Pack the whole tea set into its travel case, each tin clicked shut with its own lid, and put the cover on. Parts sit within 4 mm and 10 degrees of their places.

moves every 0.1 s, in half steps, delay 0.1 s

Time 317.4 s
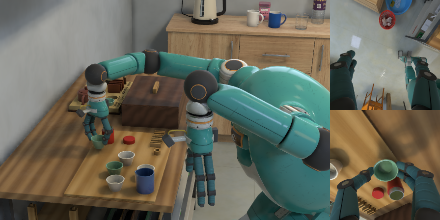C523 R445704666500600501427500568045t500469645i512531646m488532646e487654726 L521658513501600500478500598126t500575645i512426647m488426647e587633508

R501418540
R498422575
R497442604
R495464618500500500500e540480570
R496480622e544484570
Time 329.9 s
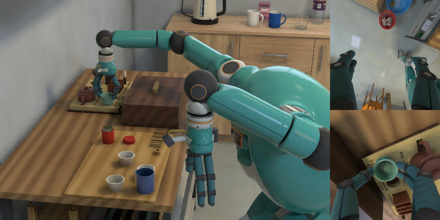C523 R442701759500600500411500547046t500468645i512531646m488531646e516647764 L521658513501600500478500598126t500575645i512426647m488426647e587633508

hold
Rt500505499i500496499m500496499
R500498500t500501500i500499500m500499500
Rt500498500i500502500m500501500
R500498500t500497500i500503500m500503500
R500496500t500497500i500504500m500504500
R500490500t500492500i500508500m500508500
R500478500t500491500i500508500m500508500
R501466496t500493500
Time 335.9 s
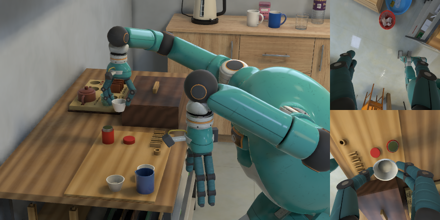C523 R460679696500600499406500535046t500468645i512531647m488531647e504643752 L521658513501600500478500598126t500575645i512426647m488426647e587633508

R477500630e555490552
R477500628e552488542
R477500630502500500500
R477500630
R477502628
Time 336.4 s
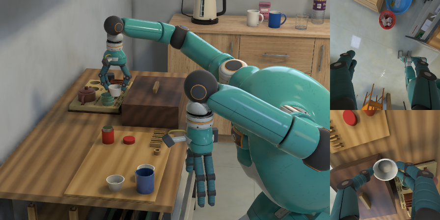C523 R454679731500600500406500535046t500468645i512531647m488531647e518641763 L521658513501600500478500598126t500575645i512426647m488426647e587633508

R477504630
R479506627
R477514628
R478526623
R481546603
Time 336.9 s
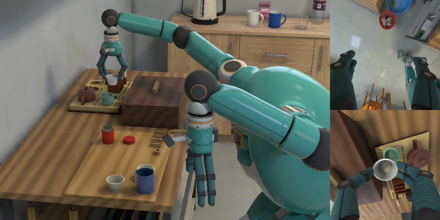C523 R448681763500600499406500535046t500468645i512531647m488531647e520641765 L521658513501600500478500598126t500575645i512426647m488426647e587633508

R486564575502498500500
R490572540
R496568511
R500550500
R500528500
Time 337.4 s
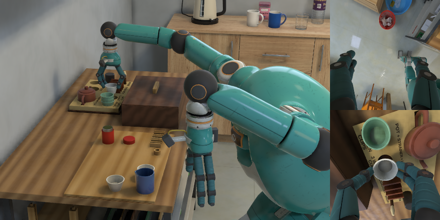C523 R445698777501600500406501534046t500468645i512531647m488531647e518646765 L521658513501600500478500598126t500575645i512426647m488426647e587633508

R500512498
R500504498
hold
hold
R500506502
R501512504
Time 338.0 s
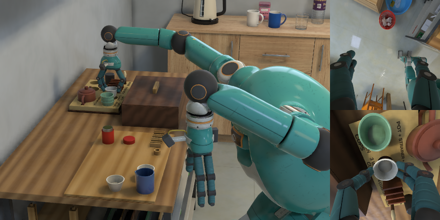C523 R445701777500600500406500534046t500468645i512531647m488531647e519647766 L521658513501600500478500598126t500575645i512426647m488426647e587633508

R500518502
R500520500e500496500
R500520500
R500516500
R500514500
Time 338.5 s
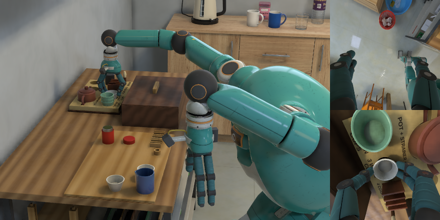C523 R445706777500600500406500534046t500468645i512531647m488531647e519647766 L521658513501600500478500598126t500575645i512426647m488426647e587633508

R500508500
hold
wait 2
Rt500505499i500496499m500496499
R500500500t500500501i500500501m500500501
R500498500t500499500i500501500m500502500
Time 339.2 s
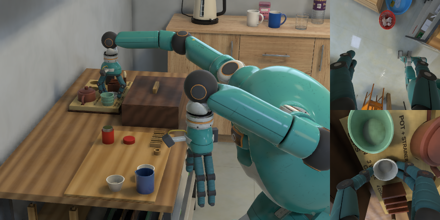C523 R445707777500600500406500534047t500468645i512532646m488531647e519648766 L521658513501600500478500598126t500575645i512426647m488426647e587633508

Rt500498500i500503500m500503500
R498496500t500497499i500504499m500504499
R498492500t500492500i500508500m500508500
R500478500t500491500i500508500m500509500
R502462498
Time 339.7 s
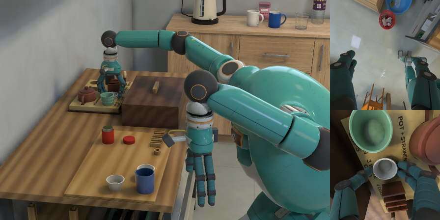C523 R445705777500600500406500534063t500460646i512540647m488539647e519647766 L521658513501600500478500598126t500575645i512426647m488426647e587633508

R506442485
R508428464500498500500m500501500
R517432430500496500500
R526444398500494500500
R531462381500494500500
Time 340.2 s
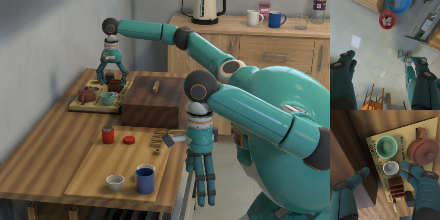C523 R448689766500600500405500532069t500457646i512542647m488542647e521643766 L521658513501600500478500598126t500575645i512426647m488426647e587633508

R532476375500494498500
R532488373498494498500
R531494371498494500500
R531498369498494500500e475498484
R531500369498496498500
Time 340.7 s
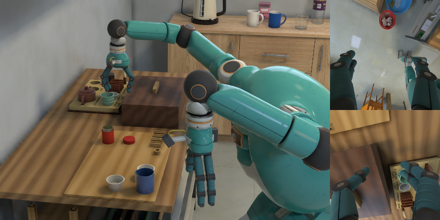C523 R457684731499600501404499527069t500456646i512542647m488542647e522641767 L521658513501600500478500598126t500575645i512426647m488426647e587633508

R531500371498496498500
R533502373498494498500
R533502369498494500500
R531500371500494500500
R533500371500494498500e431506428
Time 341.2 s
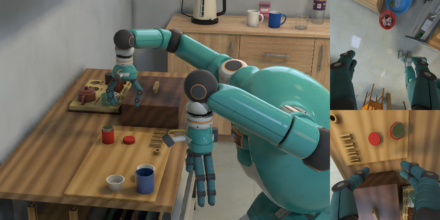C523 R468685692500600501402499521069t500456646i512542647m488542647e505644754 L521658513501600500478500598126t500575645i512426647m488426647e587633508

R532500373498496498500e436500421
R531500371498496500500
R533500371498494500500
R533502373498494500500
R533504371500494500500
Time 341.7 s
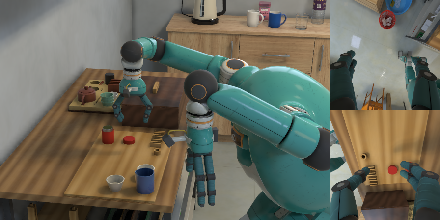C523 R476685660500600500401500516069t500456646i512542647m488543647e491645734 L521658513501600500478500598126t500575645i512426647m488426647e587633508

R532510373500494500500e466498384
R532516373498494500500e477500384
R530526386498496500500e486508395
R528538400500496500500e492518406
R520548426498496500500e497522434
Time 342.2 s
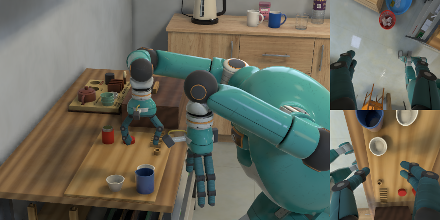C523 R486691625500600501401500511069t500456646i512542647m488543647e483646697 L521658513501600500478500598126t500575645i512426647m488426647e587633508

R511552456498496500500
R505542481
R501528494
R500514498
hold
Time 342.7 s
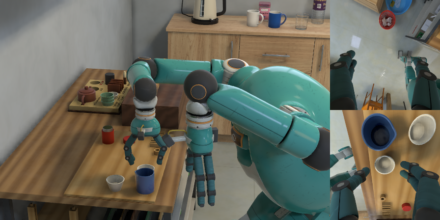C523 R487700618500600500400500510069t500456646i512542647m488542647e483651692 L521658513501600500478500598126t500575645i512426647m488426647e587633508

hold
hold
R502516502t500505500i500495500m500495500
R502534502
R502534502t500505500i500495500m500495500
R502524502t500505500i500495500m500495500
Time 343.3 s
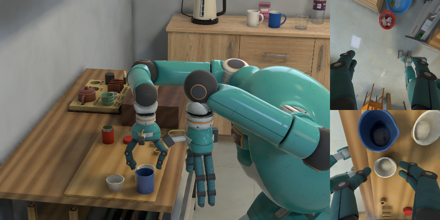C523 R488705618500600500400500510061t500460646i512538647m488539647e482653692 L521658513501600500478500598126t500575645i512426647m488426647e587633508

R500514500t500505500i500495500m500495500
Rt500505500i500495500m500495500
R500500500t500505500i500495500m500495500
Rt500505500i500495500m500494500
Rt500500499i500499500m500494500
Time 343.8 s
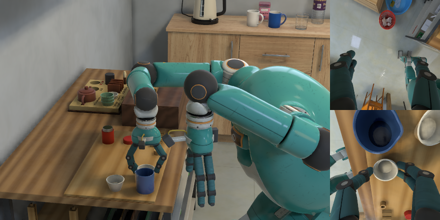C523 R488707618500600500400500509049t500466646i512533647m488533647e482655692 L521658513501600500478500598126t500575645i512426647m488426647e587633508

Rt500503499i500498499m500498499
Rt500508499i500495499m500496499
R500496500t500512498i500493499m500494499
R500484500i500493499m500493499
R499466504i500491498m500491498
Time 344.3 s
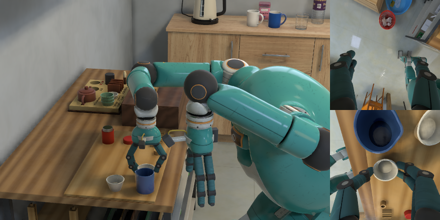C523 R488707619500600500400500509047t500468645i512532647m488532647e482655692 L521658513501600500478500598126t500575645i512426647m488426647e587633508

R496444515t500510498
R493428530
R483424558e503458556
R478428587500500498500e508462582
R473444606e517456605
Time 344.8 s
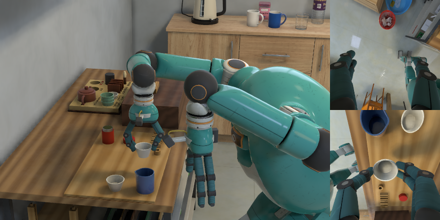C523 R484688631500600500400500510046t500468645i512531646m488531647e483645704 L521658513501600500478500598126t500575645i512426647m488426647e587633508

R470460614e527458611
R469476617
R467484619
R467492619
R469496621
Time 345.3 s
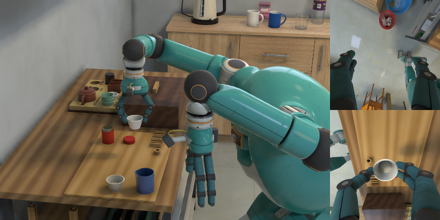C523 R476681660501600499400501510046t500468645i512531646m488531647e490640728 L521658513501600500478500598126t500575645i512426647m488426647e587633508

R469498621
R469500621e560494581
R468500621
R468500621
R469500621
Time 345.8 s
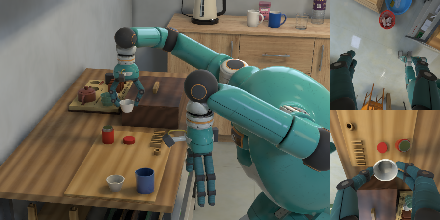C523 R467681696501600499400501509046t500468645i512531646m488531647e508641756 L521658513501600500478500598126t500575645i512426647m488426647e587633508

R470500623
R469500619
R469500619
R469502619
R469502621
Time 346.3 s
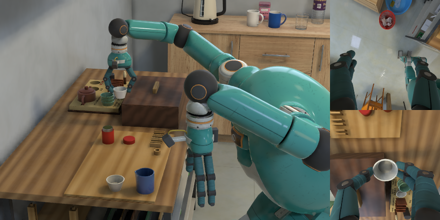C523 R459681727501600499400501510046t500468645i512531646m488531647e519640764 L521658513501600500478500598126t500575645i512426647m488426647e587633508

R469502621
R469504619
R469508619
R469514617e487502492
R471528606
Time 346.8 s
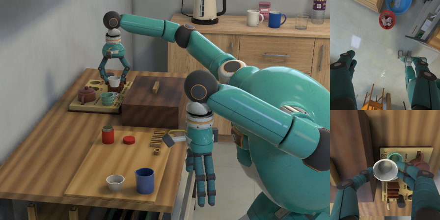C523 R449683763501600499400501510046t500468645i512531646m488531647e521641766 L521658513501600500478500598126t500575645i512426647m488426647e587633508

R476538589
R485552557
R490556528
R495544509
R498528500
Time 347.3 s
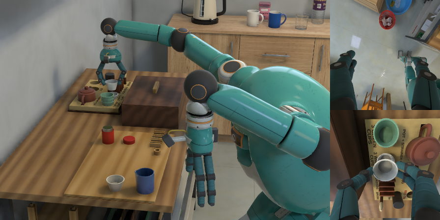C523 R445694777501600499400501510046t500468645i512531646m488531647e518644764 L521658513501600500478500598126t500575645i512426647m488426647e587633508

R500512498
hold
hold
R500508498
R500514498
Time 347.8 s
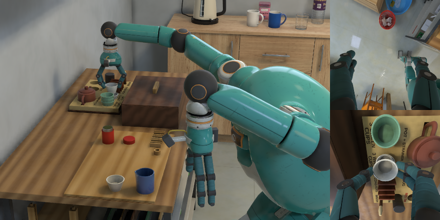C523 R445698777500600499400500510046t500468645i512531646m488531647e518645765 L521658513501600500478500598126t500575645i512426647m488426647e587633508

R500520500
R500522500
R500522500
R500520500
R500514500
